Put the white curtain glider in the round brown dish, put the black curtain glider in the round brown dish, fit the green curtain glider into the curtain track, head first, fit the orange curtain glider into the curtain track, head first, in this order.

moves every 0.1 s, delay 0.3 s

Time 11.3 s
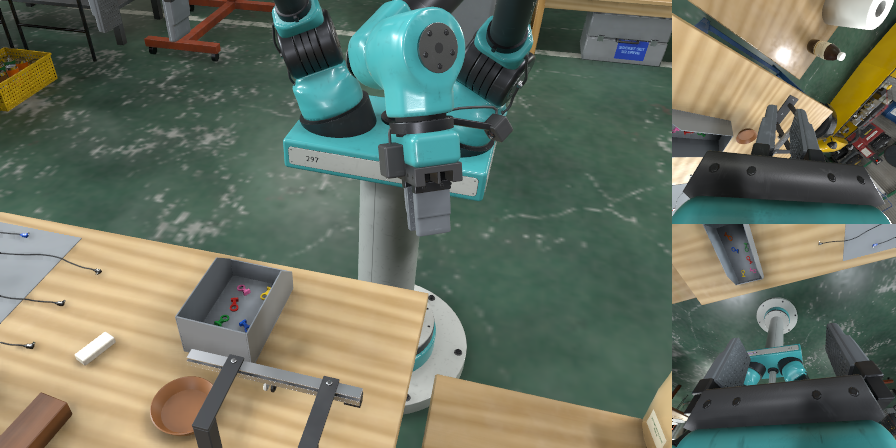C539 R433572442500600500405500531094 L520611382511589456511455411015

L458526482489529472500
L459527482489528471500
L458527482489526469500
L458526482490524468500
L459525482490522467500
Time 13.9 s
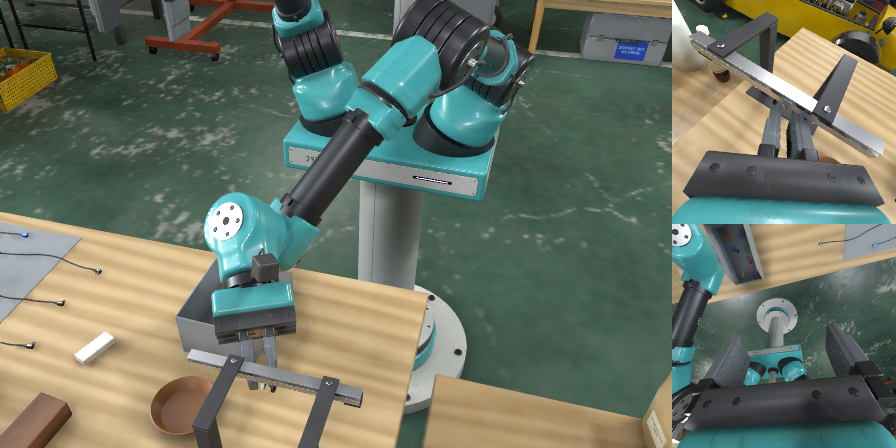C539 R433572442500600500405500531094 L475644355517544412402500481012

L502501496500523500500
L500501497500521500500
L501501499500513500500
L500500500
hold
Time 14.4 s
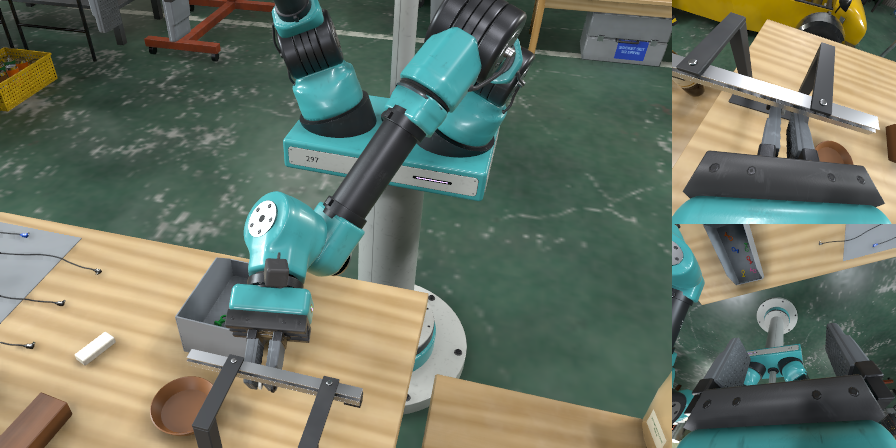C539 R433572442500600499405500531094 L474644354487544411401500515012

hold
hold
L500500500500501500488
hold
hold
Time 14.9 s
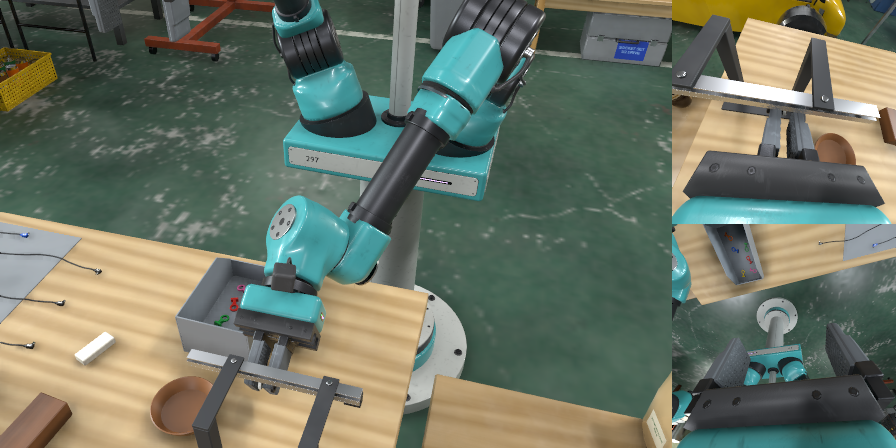C539 R433572442500600500405500531094 L474645354477544413403500526012

L500500500
hold
L497500501
L492499502
L486500504
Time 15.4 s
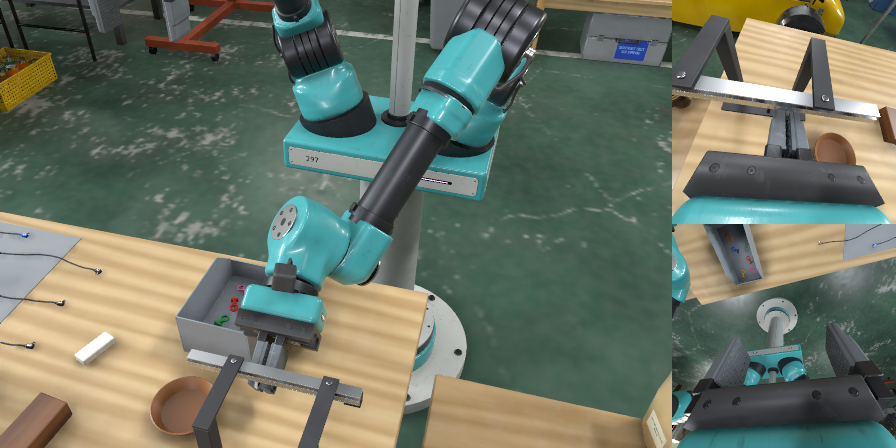C539 R433572442500600500405500531094 L474645354476544413404500527003

L481500505
L474500507
L469500509
L468500509
L468500509
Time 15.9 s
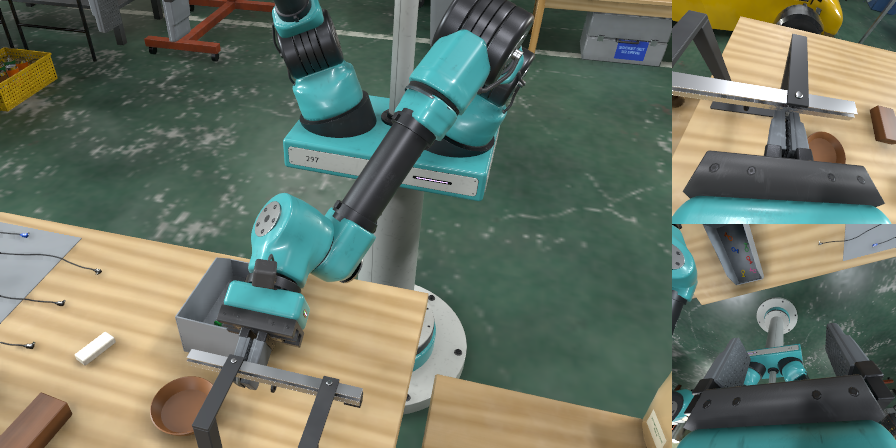C539 R433572442500600500405500531094 L467645356476544413404500527003

L475500507
L483498507501498501500
L487492514504493507500
L489485521508486513500
L485484518511479520500
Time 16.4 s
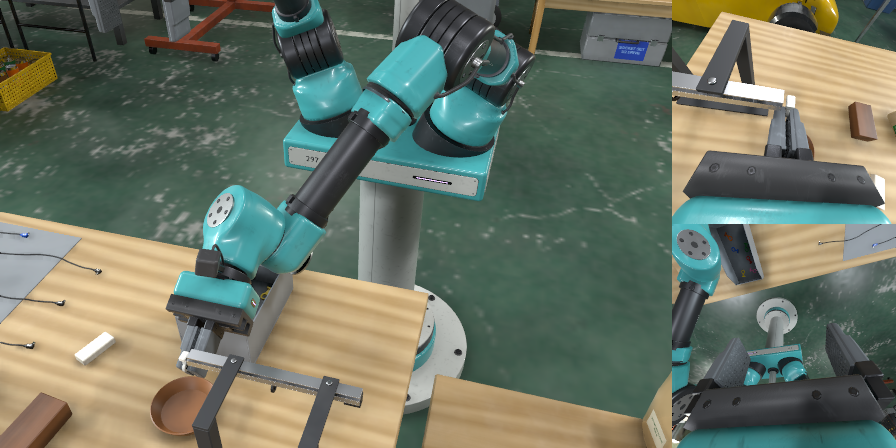C539 R433572442500600500405500531094 L452645360476544413404500526003

L479487510513472525500
L476490506513468527500
L476491506511467527500
L479495505510467527500
L483499504509468526500
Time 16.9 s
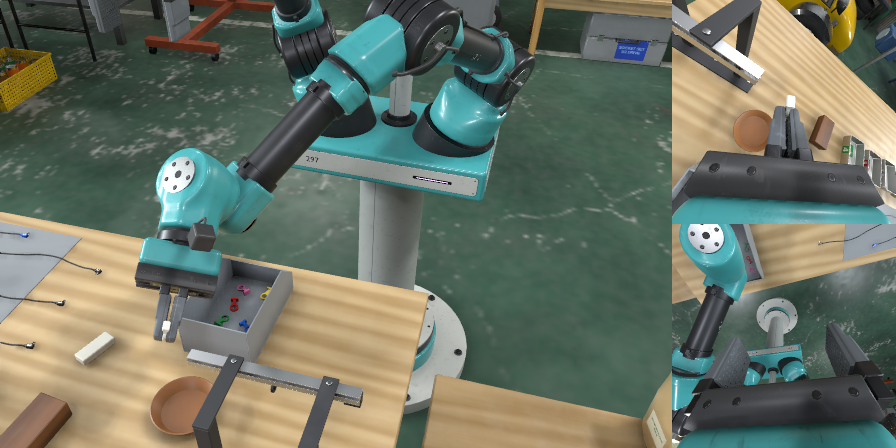C539 R433572442500600500405500531094 L443638367491554416407466489003

L488504503510469528500
L492510502510470530500
L496517500510471533500
L500522499511473533500
L506526497513475532500
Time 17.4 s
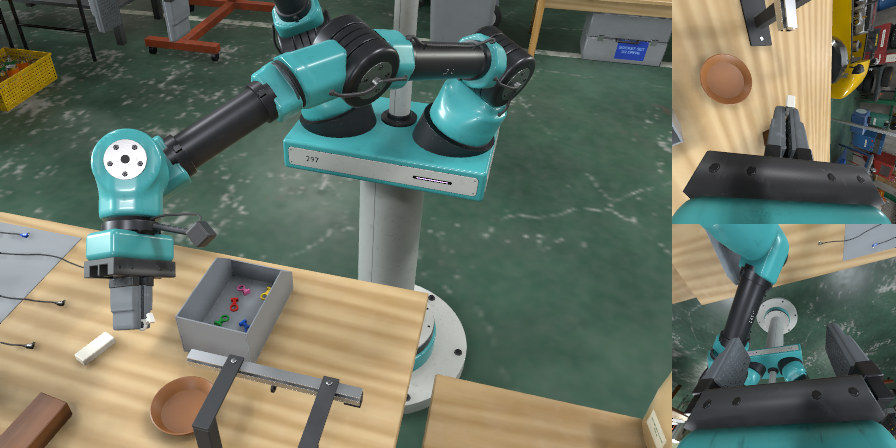C539 R433571442500600500405500531094 L434637369506569428457436436003

L508530497514477532500
L511532496516478531500
L512531496518479529500
L513533496520477527500
L513531497521478525500
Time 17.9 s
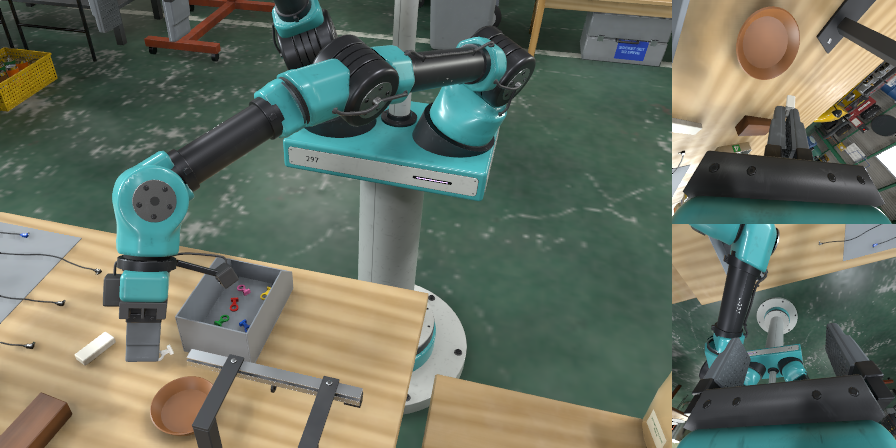C539 R433572442500600500405500531094 L436651368491583446532451419003

L508521498515485516500
L504508499506494507500
L500501501501499501500
hold
hold
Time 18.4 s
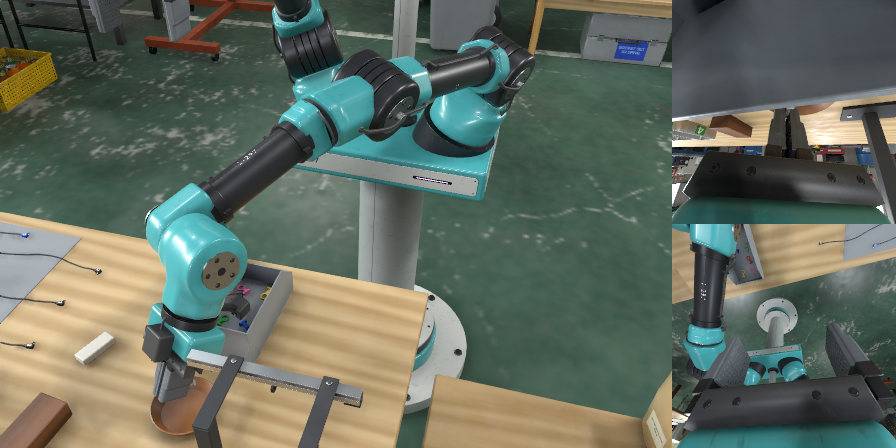C539 R433572442500600500405500531094 L441665367470589466571497429003

hold
L500489500499502500500
L500478499498504500500
L500477498496508499500
L500486496494512498500
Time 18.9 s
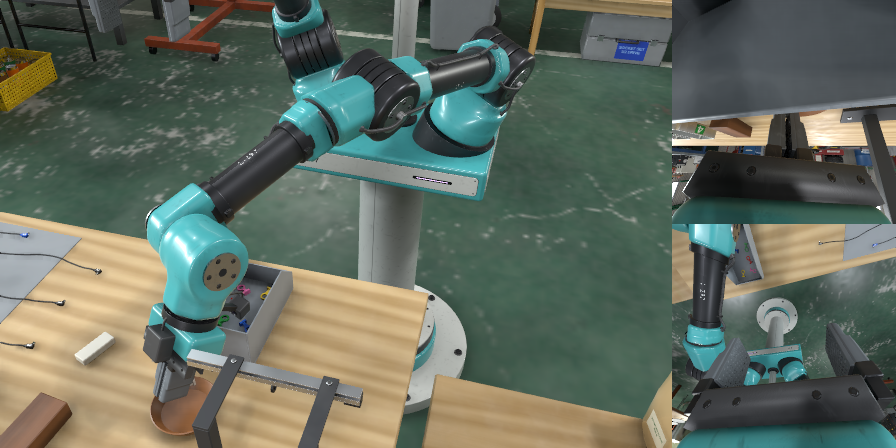C539 R433572442500600500405500531094 L441665367470589466571497429003

L501492495492514498500
L501497495491516498500
L501502495490517497500
L500508495489517497500
L500511495490516497500
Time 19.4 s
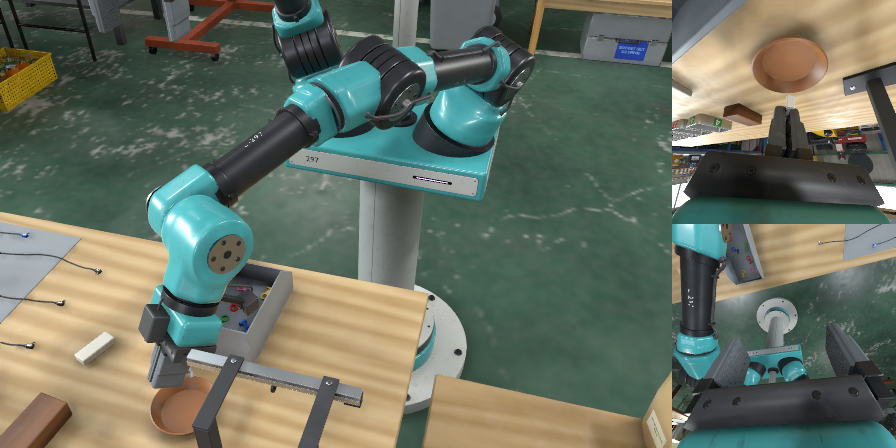C539 R433572442500600500405500531094 L441657365465586463555487418003

L501514496491513497500
L501516497493509498500
L500516498496506499500
L500516499498503500500
L500514500
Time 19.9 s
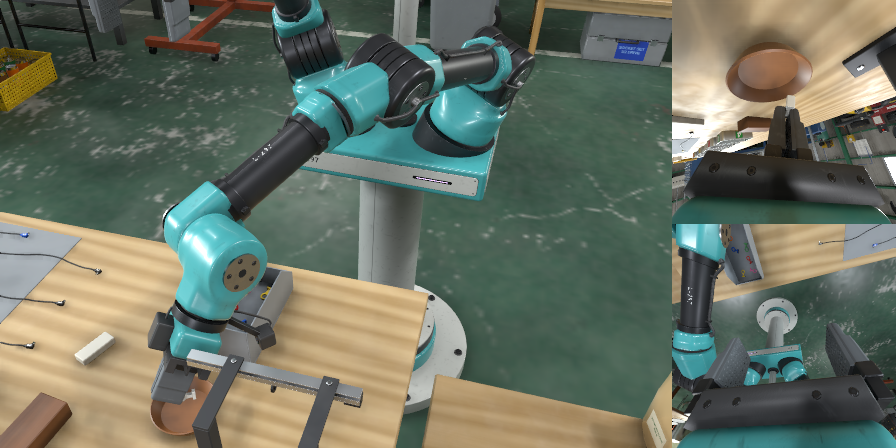C539 R433572442500600500405500531094 L442662363459581459529469409003

L500510500
L500507500
L500503500
L500501500
hold
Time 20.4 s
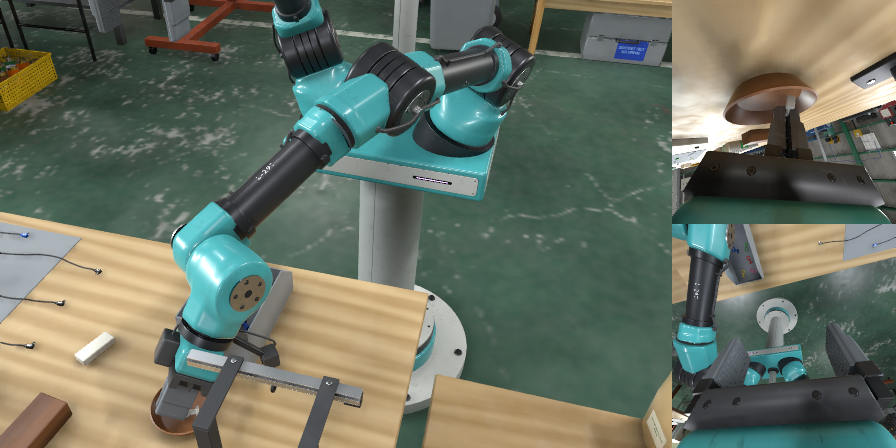C539 R433572442500600500405500531094 L442669362457580458525466409003

hold
L500500500500500500510
L500500500500500500509
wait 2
L502492501497502495500
L505478503490504488500
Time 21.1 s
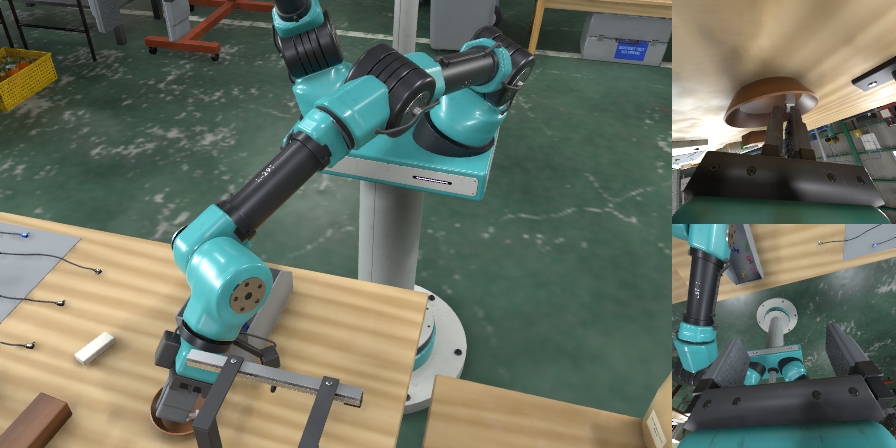C539 R433572442500600500405500531094 L442670362457580458525466409012

L508472505485506482500
L509478506484508478500
L509485506484508476500
L510485507484508473500
L512484507484509469500
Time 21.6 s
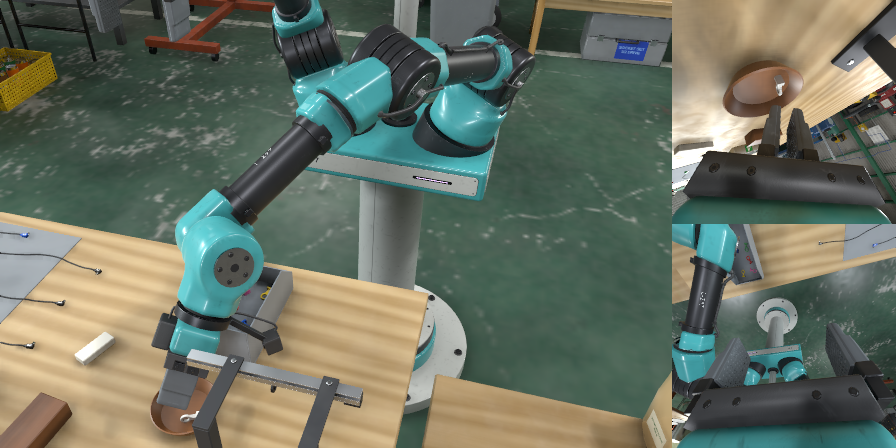C539 R433571442500600500405500531094 L444662364468580450514452413012

L514484505485510468500
L517483504486513466500
L522483501488517465500
L525485498490521465500
L529487493491525467500
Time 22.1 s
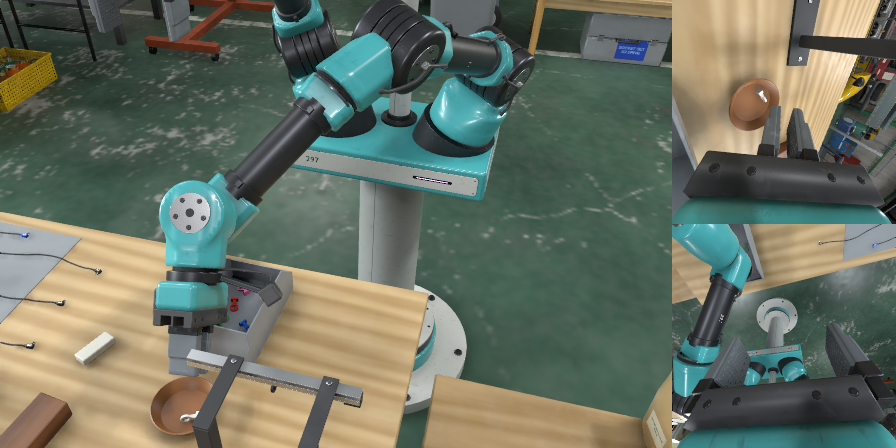C539 R433572442500600500405500531094 L450653367498572431469434432012

L531489489492530469500
L532492486493531474500
L532494484493532477500
L533495483492533478500
L530497482491530480500
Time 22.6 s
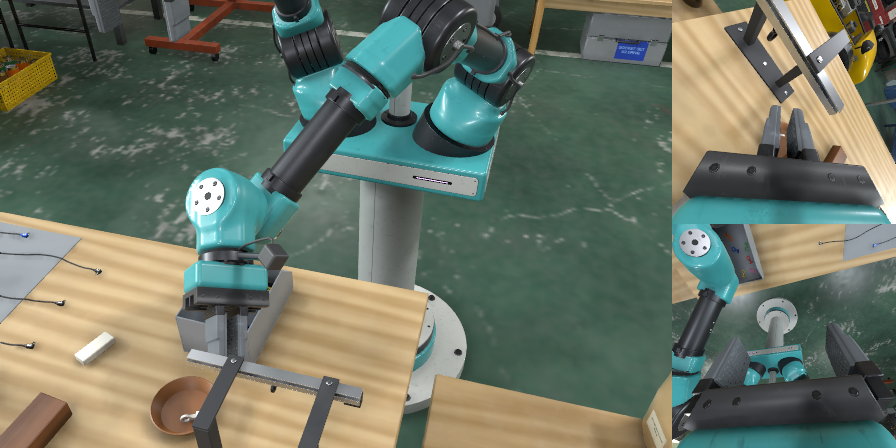C539 R433572442500600500405500531094 L464645365504554416412462471012

L518502480493520487500
L504507481497509495500
L499506487
L500502495500501500500
L500500499500500500500
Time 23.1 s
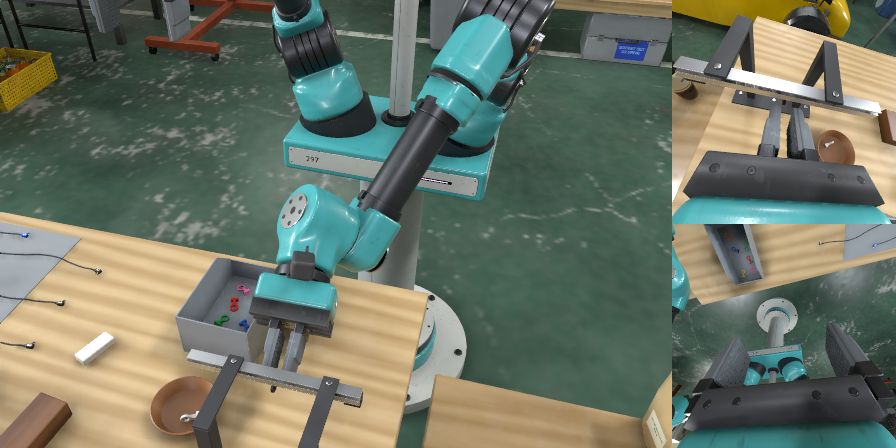C539 R433572442500600499405500531094 L479643356478544413403499524012

hold
L500500500
hold
L500500500500500500488
hold
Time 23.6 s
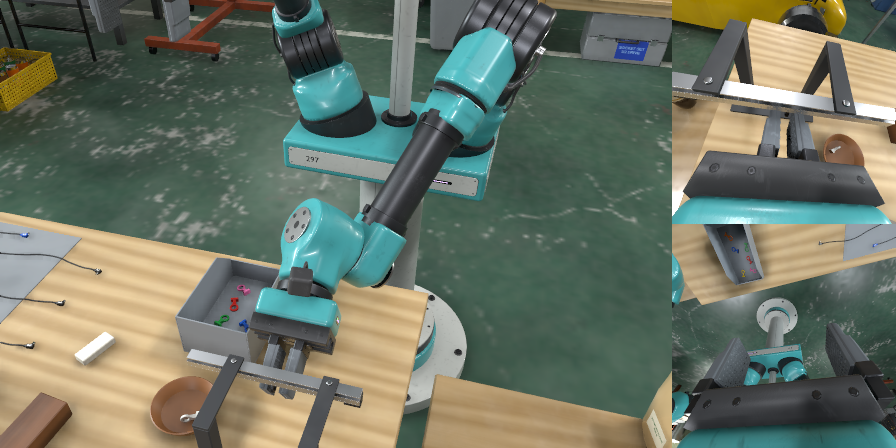C539 R433572442500600500405500531094 L479645352476544413404500527012

hold
hold
L499500500
L497500501
L493499502
L487499504
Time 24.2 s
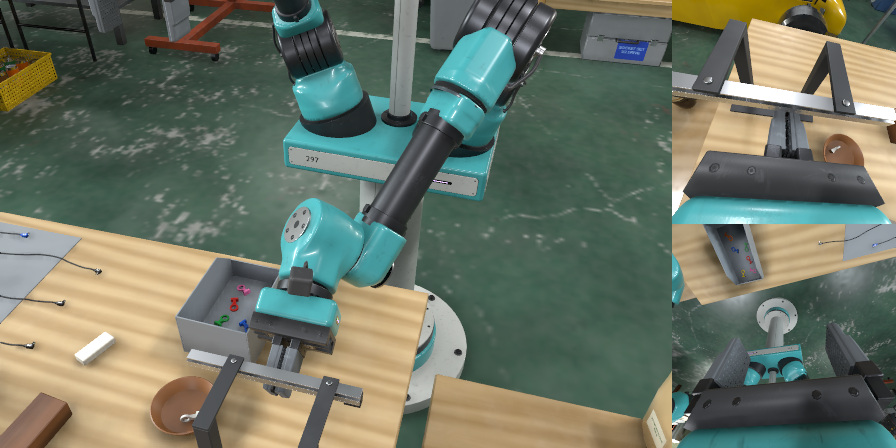C539 R433572442500600500405500531094 L479645352476544413404500527003

L481500505
L476500507
L473500508
L471500508
L471500508
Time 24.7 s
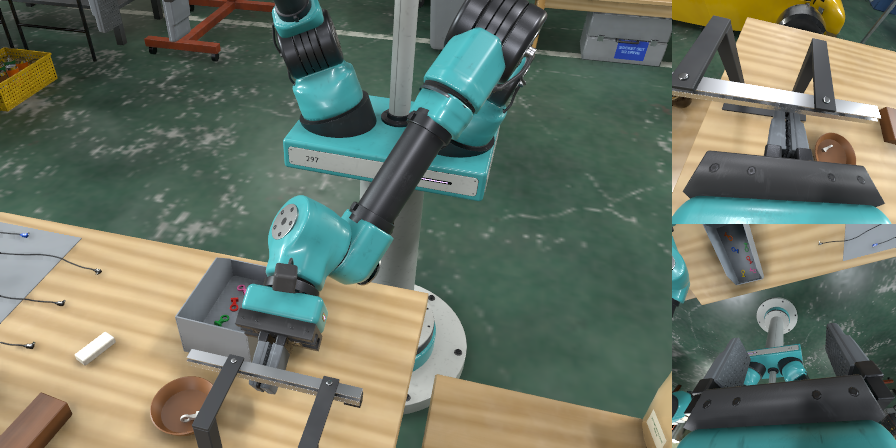C539 R433572442500600500405500531094 L473645354476544413404500527003

L470499508
L472500508
L477500507
L483500507501499502500
L489498515505495508500
